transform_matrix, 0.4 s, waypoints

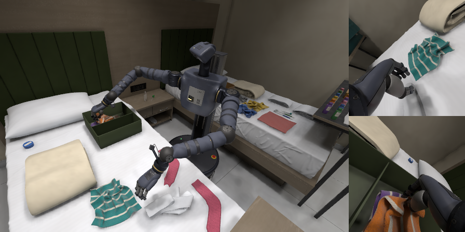R 565 -576 666, 14 -13 -98, 92 -35 18, 0, tips 4 34 123, 21 44 123, 4 53 128, -13 50 123, -27 49 110. L 747 134 687, 3 0 -100, -97 25 -3, 31, tips 15 -24 125, 21 -70 125, 4 -70 125, -12 -71 121, -27 -73 109. Base. Camera 1055 478 1437, -68 -47 -56, -60 79 7
right matrix: 0.361 0.922 0.142 0.565 0.930 -0.345 -0.125 -0.576 -0.066 0.178 -0.982 0.666; gripper: 0.000; thumb: 0.004 0.034 0.123; index: 0.021 0.044 0.123; middle: 0.004 0.053 0.128; ring: -0.013 0.050 0.123; little: -0.027 0.049 0.110
left matrix: -0.250 -0.968 0.033 0.747 -0.968 0.250 -0.004 0.134 -0.005 -0.033 -0.999 0.687; gripper: 0.031; thumb: 0.015 -0.024 0.125; index: 0.021 -0.070 0.125; middle: 0.004 -0.070 0.125; ring: -0.012 -0.071 0.121; little: -0.027 -0.073 0.109
base: 0.000 0.000 0.000

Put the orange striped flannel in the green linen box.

right matrix: 0.365 0.916 0.166 0.572 0.929 -0.345 -0.138 -0.578 -0.069 0.204 -0.977 0.652; thumb: 0.020 0.077 0.101; index: 0.018 0.025 0.113; middle: 0.005 0.035 0.119; ring: -0.013 0.048 0.122
left little: -0.027 -0.072 0.109
